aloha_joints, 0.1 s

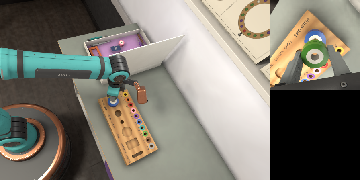R joints 26 -6 111 0 74 24, 537 -234 913, 2 -1 -100, 76 64 1, 47. Camera 230 -516 1743, 43 25 -87, 74 -64 18
[0.458, -0.107, 1.938, 0.001, 1.285, 0.412, 0.43]

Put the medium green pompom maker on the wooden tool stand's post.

[0.463, -0.086, 1.935, 0.004, 1.292, 0.407, 0.34]
